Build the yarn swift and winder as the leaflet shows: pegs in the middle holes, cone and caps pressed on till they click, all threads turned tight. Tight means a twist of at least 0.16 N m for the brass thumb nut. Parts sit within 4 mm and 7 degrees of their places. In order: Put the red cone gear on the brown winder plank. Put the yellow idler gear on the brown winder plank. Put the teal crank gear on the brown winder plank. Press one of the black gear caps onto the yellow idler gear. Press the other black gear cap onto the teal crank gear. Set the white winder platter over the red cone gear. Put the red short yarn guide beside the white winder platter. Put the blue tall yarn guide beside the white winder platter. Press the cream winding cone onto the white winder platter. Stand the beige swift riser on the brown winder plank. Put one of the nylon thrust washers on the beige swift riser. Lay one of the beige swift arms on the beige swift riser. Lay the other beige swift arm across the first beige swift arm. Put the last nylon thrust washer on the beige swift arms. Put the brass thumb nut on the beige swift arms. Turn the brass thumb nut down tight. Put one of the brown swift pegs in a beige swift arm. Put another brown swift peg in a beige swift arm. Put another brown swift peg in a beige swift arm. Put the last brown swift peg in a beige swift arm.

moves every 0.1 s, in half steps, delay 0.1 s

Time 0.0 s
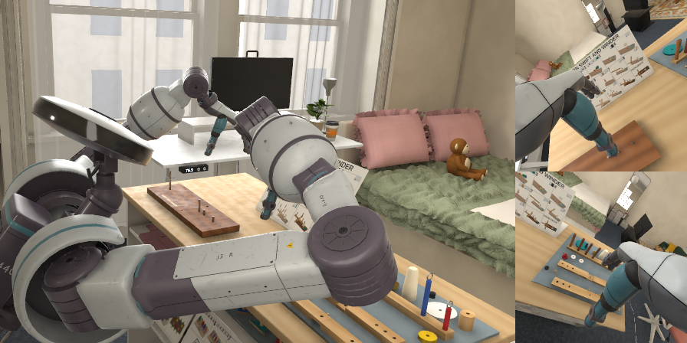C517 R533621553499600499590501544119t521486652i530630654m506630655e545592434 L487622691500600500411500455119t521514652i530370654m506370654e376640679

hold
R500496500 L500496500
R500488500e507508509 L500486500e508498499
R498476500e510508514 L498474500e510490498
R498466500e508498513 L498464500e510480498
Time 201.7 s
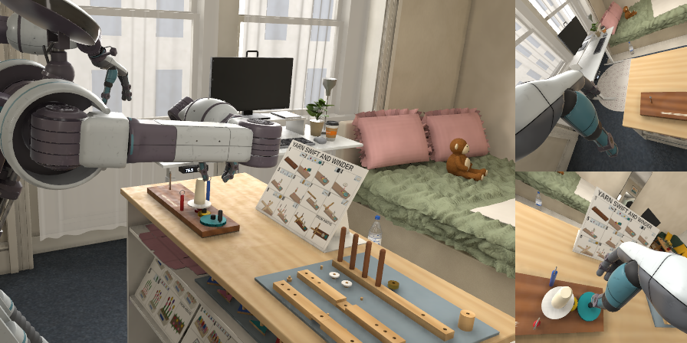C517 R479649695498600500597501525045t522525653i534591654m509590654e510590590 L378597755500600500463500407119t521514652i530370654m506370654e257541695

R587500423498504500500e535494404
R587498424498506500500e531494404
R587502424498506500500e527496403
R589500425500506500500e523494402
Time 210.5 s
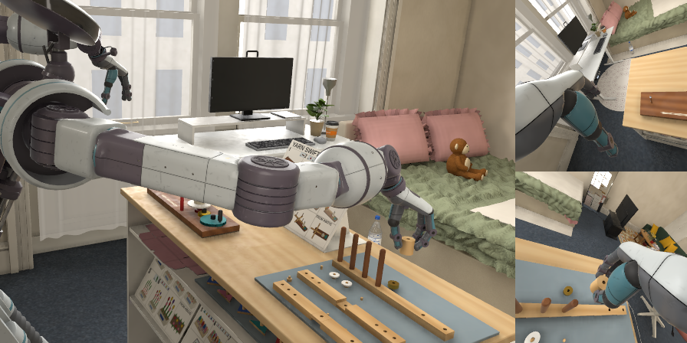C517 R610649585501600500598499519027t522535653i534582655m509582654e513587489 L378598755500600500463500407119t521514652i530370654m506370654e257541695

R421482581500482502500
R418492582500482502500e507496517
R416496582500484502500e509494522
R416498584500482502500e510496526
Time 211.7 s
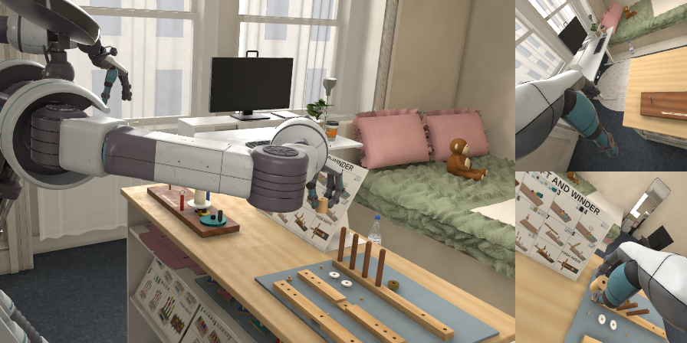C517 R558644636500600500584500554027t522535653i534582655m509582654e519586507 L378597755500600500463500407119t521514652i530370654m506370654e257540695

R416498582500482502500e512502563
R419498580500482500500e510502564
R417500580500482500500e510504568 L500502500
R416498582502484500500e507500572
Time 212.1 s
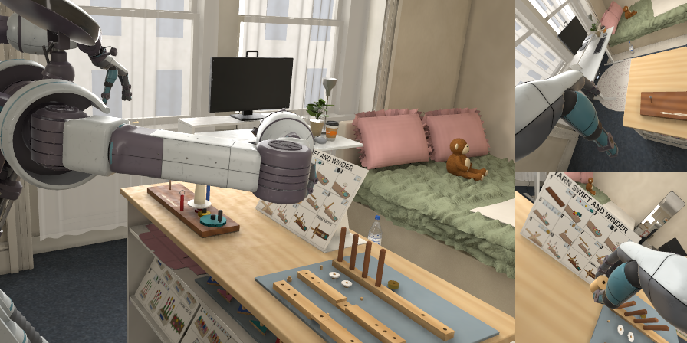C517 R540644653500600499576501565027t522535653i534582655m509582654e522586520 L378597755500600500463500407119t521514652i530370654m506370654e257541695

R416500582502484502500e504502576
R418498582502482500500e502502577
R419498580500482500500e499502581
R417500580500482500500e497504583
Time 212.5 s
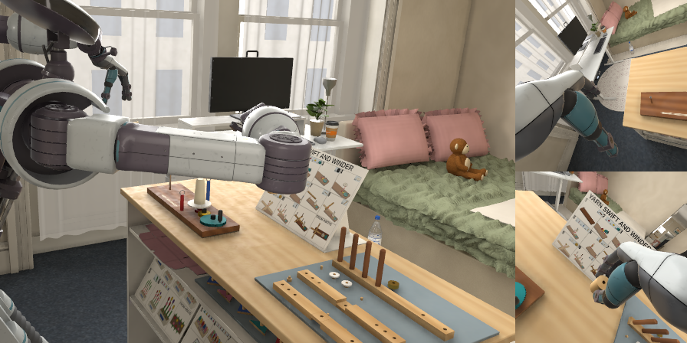C517 R523643670499600500568500574027t522535653i534582655m509582654e523586536 L378597755500600500463500407119t521514652i530370654m506370654e257540696

R416496582502482500500e495502584
R416500582502482500500e491502586
R418498582500484500500e486502587
R418496582500484500500e482500588
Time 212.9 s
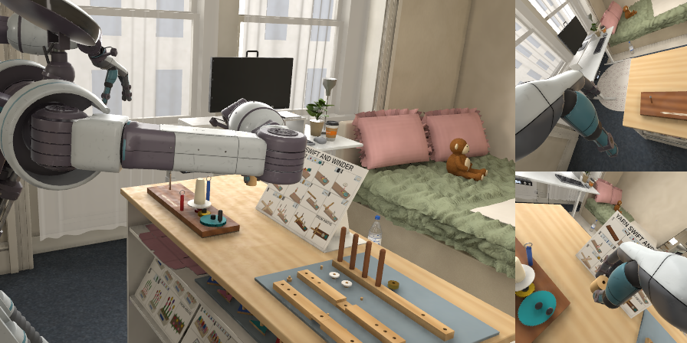C517 R505643687499600500557500582027t522535653i534582655m509582654e522587554 L378598755500600500463500407119t521514652i530370654m506370654e257541695

R415502580500482500500e480504588
R417498580502482500500e476502587
R417498580502482500500e472502587
R418496582502484500500e466500588
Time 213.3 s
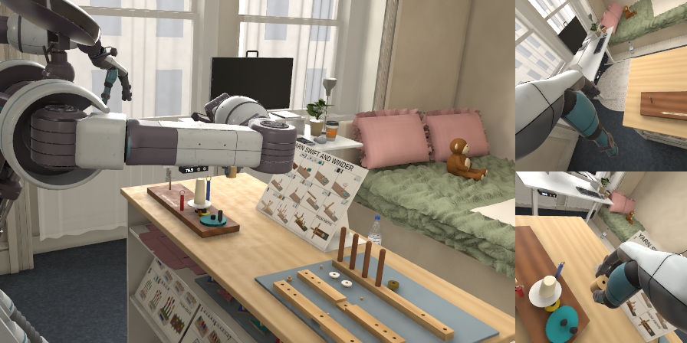C517 R487643704499600499547501588027t522535653i534582655m509582654e517587573 L378598755500600500463500407119t521514652i530370654m506370654e257541696

R416500582502482500500e462502587
R416500582502482500500e460502587
R417508580500482500500e456508584
R417512580502484500500e451510583
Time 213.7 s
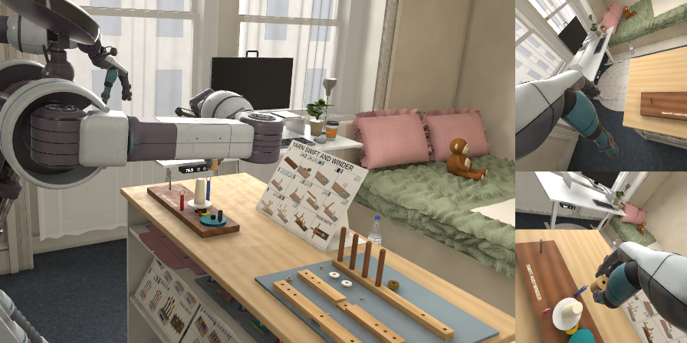C517 R470643722499600500535501594027t522535653i534582655m509582654e509587592 L378597755500600500463500407119t521514652i530370654m506370654e257540696

R419514580502484500500e447510581
R419524578502484500500e443516578
R419528578502484500500e440520576
R421524577502484500500e436516573
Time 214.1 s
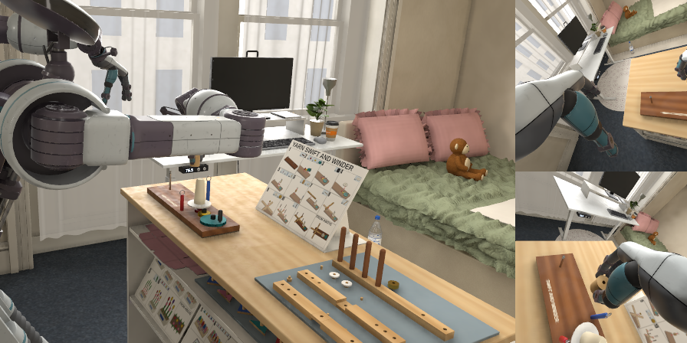C517 R452646738499600499524501597027t522535653i534582655m509582654e498589609 L378598755500600500463500407119t521514652i530370654m506370654e257541696

R424524573502484500500e435518569
R431522566502486498500e438516561
R440520557502488498500e443514552
R454518546502490500500t501510498e453512539
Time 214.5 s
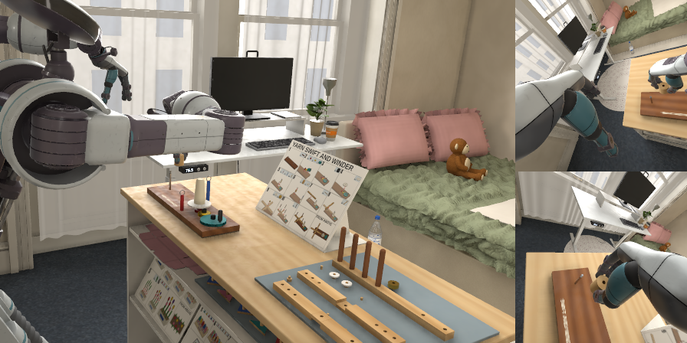C517 R436651754499600499512501599027t522535653i534582655m509582654e484592624 L378598755500600500463500407119t521514652i530370654m506370654e257540696

R468514534502492500500
R480514521
R488516510502498500500
R497512504
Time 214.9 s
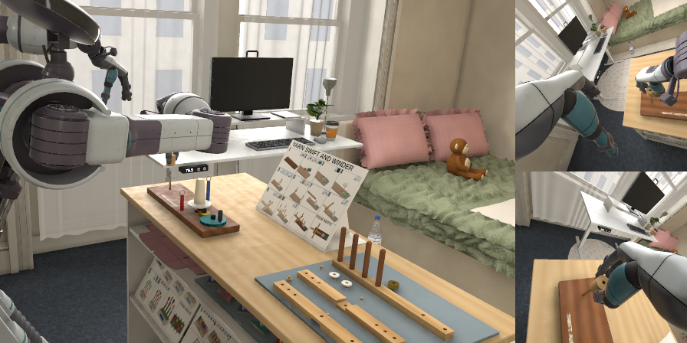C517 R428654762499600499507501600027t522534653i534582655m509582654e475594631 L378597755500600500463500407119t521514652i530370654m506370654e257540695

hold
R500500500
hold
hold
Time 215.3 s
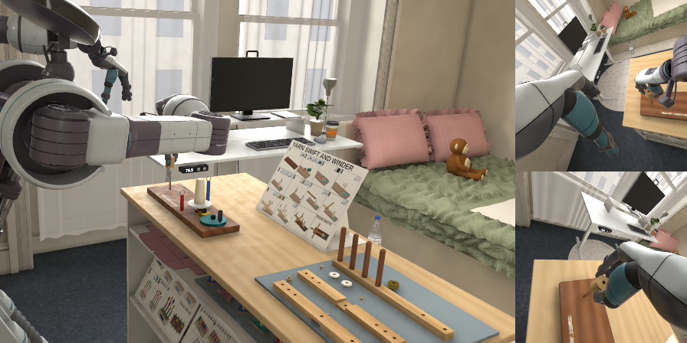C517 R428656762499600500506500600027t522534653i534582655m509582654e474595631 L378597755500600500463500407119t521514652i530370654m506370654e257540695

hold
R500506500
R500512500
R500512500
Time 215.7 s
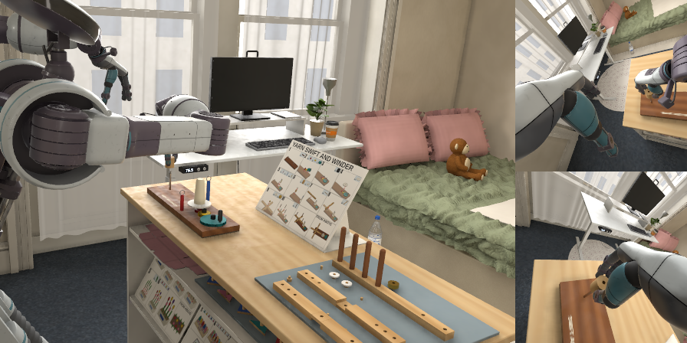C517 R427657762499600500506500600027t522534653i534582655m509582654e474596631 L378597755500600500463500407119t521514652i530370654m506370654e257540695

hold
hold
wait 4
R502502500
R502504500
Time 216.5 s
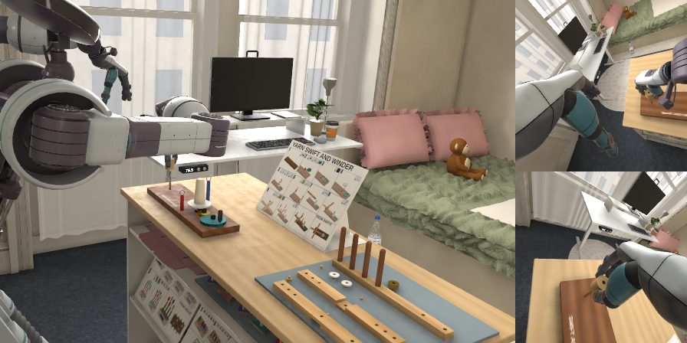C517 R427658762499600500506500600027t522534653i534582655m509582654e474597631 L378597755500600500463500407119t521514652i530370654m506370654e257540695

R502508500
R502508500
R502508500
R502506500
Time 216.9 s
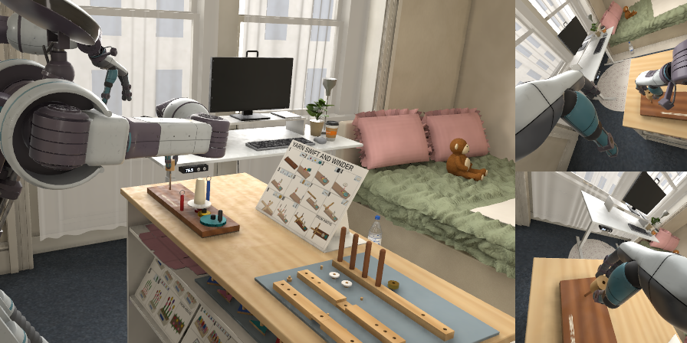C517 R428659762499600500506500600027t522534653i534582655m509582654e474597631 L378597755500600500463500407119t521514652i530370654m506370654e257540695

R500508500
R500508500
R500510500
R500510500
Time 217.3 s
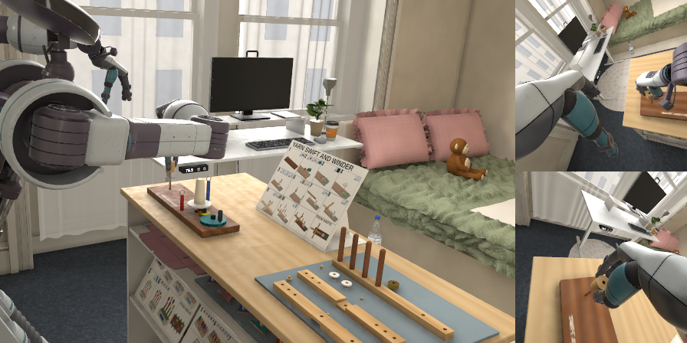C517 R428661762499600500506500600027t522534653i534582655m509582654e474598631 L378597755500600500463500407119t521514652i530370654m506370654e257540695

R500508500
hold
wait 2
R500502500
R500506500
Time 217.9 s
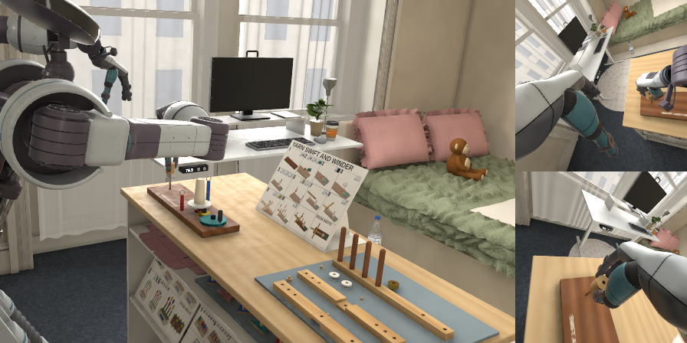C517 R428662762499600500506500600027t522534653i534582655m509582654e474599631 L378597755500600500463500407119t521514652i530370654m506370654e257540695

R500516500
R500528500
R500538500e496514499
R500544500
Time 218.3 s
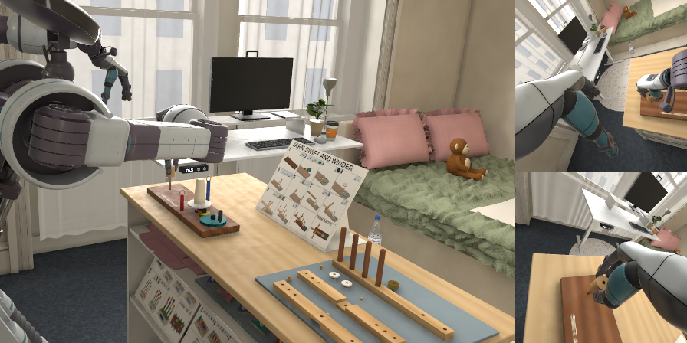C517 R428666762499600500506500600027t522534653i534582655m509582654e473601631 L378597755500600500463500407119t521514652i530370654m506370654e257540695

R498546500e492538497
R498546500e489554494
R500540500e489544494
R500530500
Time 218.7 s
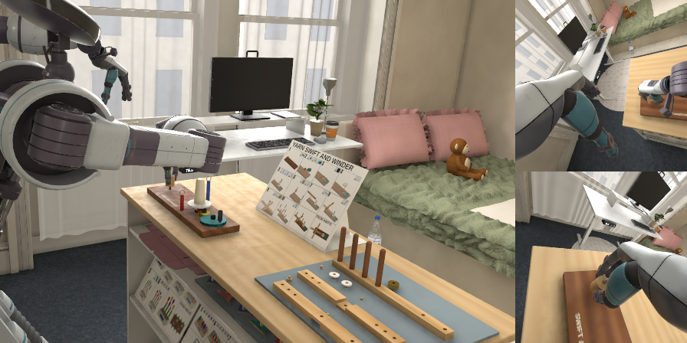C517 R428676762499600500506500600027t522534653i534582655m509582654e472609630 L378598755500600500463500407119t521514652i530370654m506370654e257541695

R498520500
R498510500
hold
R500502500
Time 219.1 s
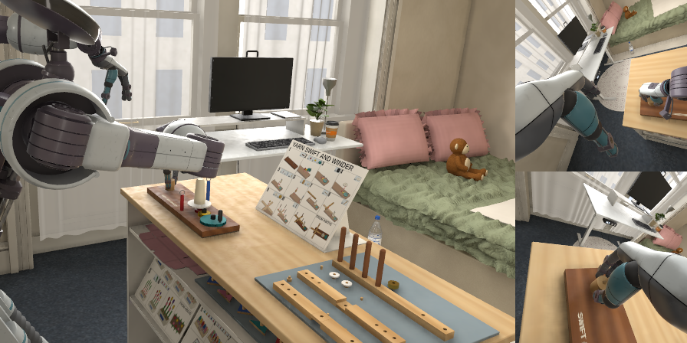C517 R428679762499600500506500600027t522534653i534582655m509582654e470612630 L378597755500600500463500407119t521514652i530370654m506370654e257540695

hold
hold
Rt500507499i500496499m499496499
Rt500502500i500499500m500499500
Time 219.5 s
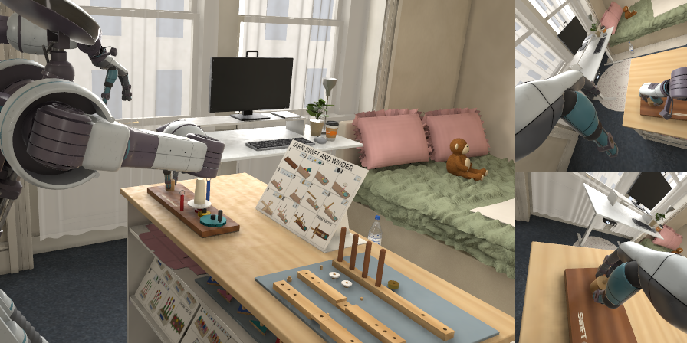C517 R428680762499600500506500600027t522534653i534582655m509582654e470612630 L378597755500600500463500407119t521514652i530370654m506370654e257540695

Rt500499500i500501500m500501500
hold
Ri500501500m500501500
Rt500499500i500501500m500501500
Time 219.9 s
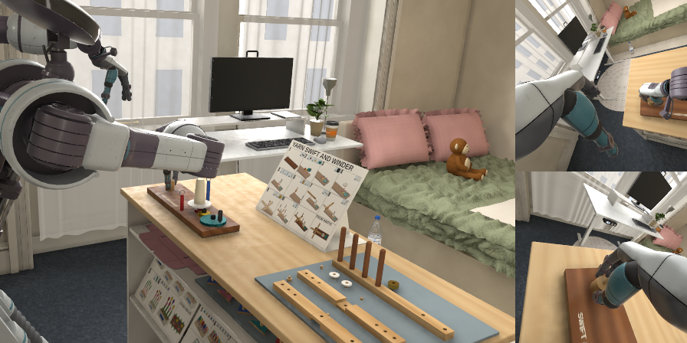C517 R428680762499600500506500600030t521532653i534584655m509583654e470612630 L378597755500600500463500407119t521514652i530370654m506370654e257540695

Rt500498500i500502500m500502500
hold
Rt500499500i500502500
Ri500501500
hold
Ri500499500
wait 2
Rt500498500i500502500m500503500
R500496500
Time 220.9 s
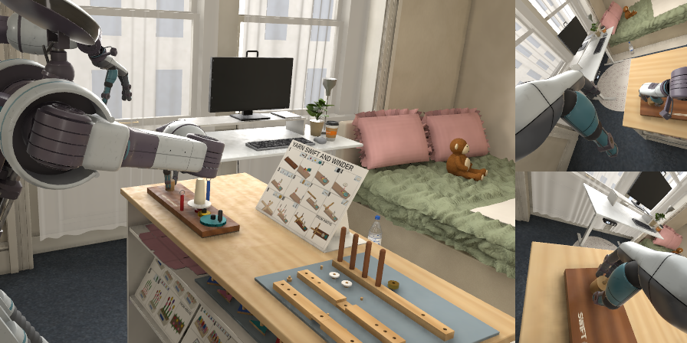C517 R428680762499600500506500600034t521531653i534585655m509585654e470612630 L378597755500600500463500407119t521514652i530370654m506370654e257540695

R500480500t500498500
R500462500t500500499m500499500
R500440498t500501500m500499500
R503426496i500499499e516458500
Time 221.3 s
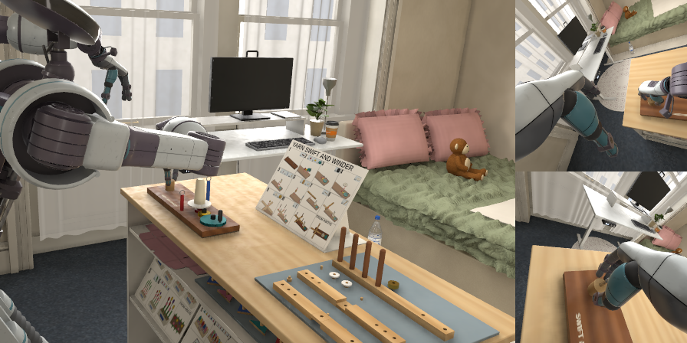C517 R428674762499600500506500600038t521529653i534587655m509587654e471611630 L378597755500600500463500407119t521514652i530370654m506370654e257540695

R512422488500504500500
R524430473500508500500
R544446452500516500500
R561460433498522500500e567476448
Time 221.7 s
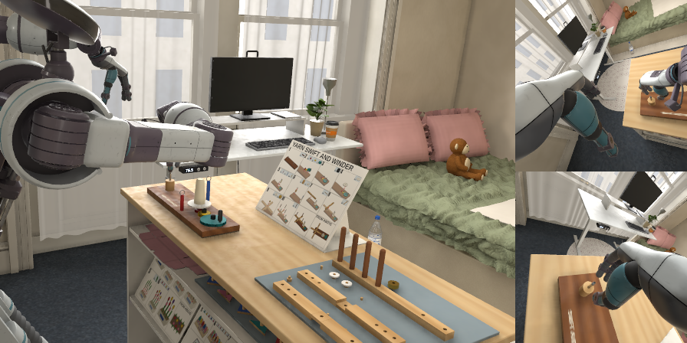C517 R431659758499600501510499599036t521530653i534586654m509587654e477603628 L377598755500600500463500407119t521514652i530370654m506370654e257540695

R571472420498526500500t500499500e571480436
R576474415498528500500e569484432
R576474415498528502500e566486429
R574476414498528502500e560488428
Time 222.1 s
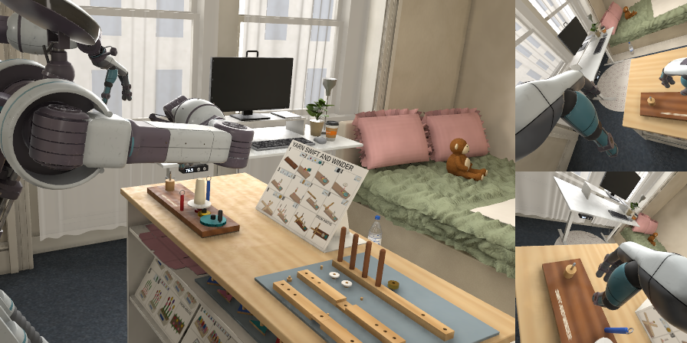C517 R446652742500600501529499596037t521529653i534586654m509587654e491599615 L378597755500600500463500407119t521514652i530370654m506370654e257540695

R576474417498528500500e554486427
R576476415498528500500e550486429
R578484413498528500500e548490427
R578488413498528500500e544492426
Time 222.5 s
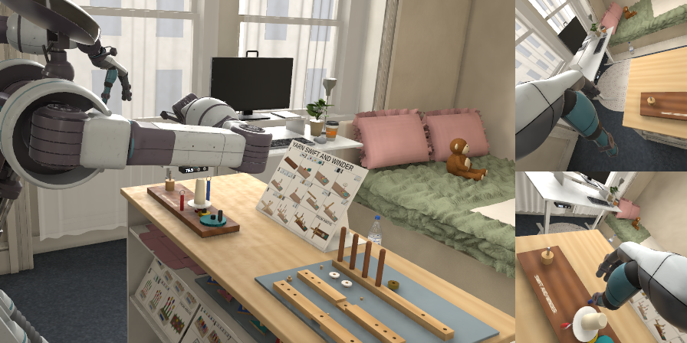C517 R462647724499600501548499588037t521529653i534586654m509587654e503597600 L378598755500600500463500407119t521514652i530370654m506370654e257540695

R578496413496528499500e540494423
R576504413496528499500e534500424
R578508413498530500500e532502422
R578510413498530500500e528502421
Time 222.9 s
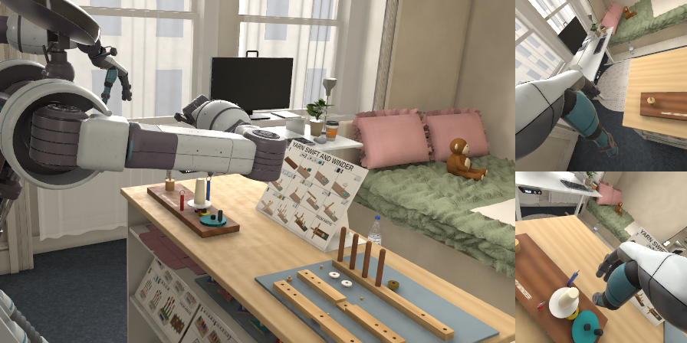C517 R478646706500600501565500576037t521529653i534586654m509587654e512596583 L378597755500600500463500407119t521514652i530370654m506370654e257541695

R578512413498528502500e527502419
R578510413498528502500e523502421
R579510411498530500500e518504422
R578508413498530500500e514504423
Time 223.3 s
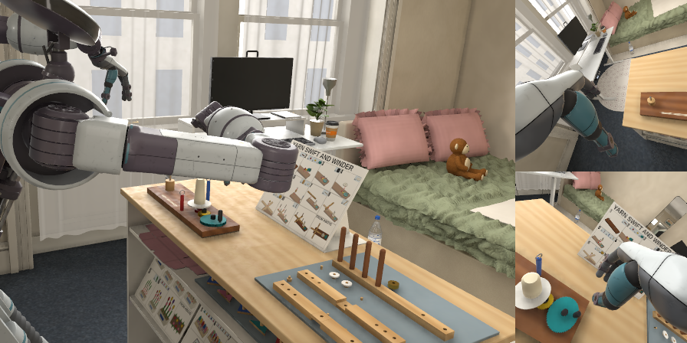C517 R495649688499600501579500561037t521529653i534586654m509587654e518597566 L378598755500600500463500407119t521514652i530370654m506370654e257541695

R578510413498528500500e512502421
R576512413498528500500e510502423
R576510413498528500500e508500424
R576508413498528500500e504500426
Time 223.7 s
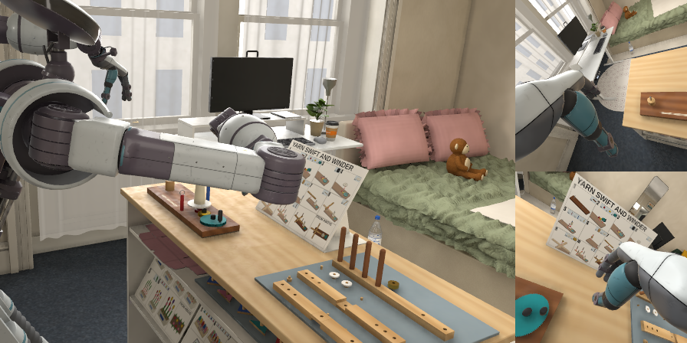C517 R511650669499600501590500543037t521529653i534586654m509587654e521598548 L378598755500600500463500407119t521514652i530370654m506370654e257541695

R576510413498528500500e502500425
R576508413498530500500e499498429
R576510413498530500500e497498431
R578508415500528500500e494498432
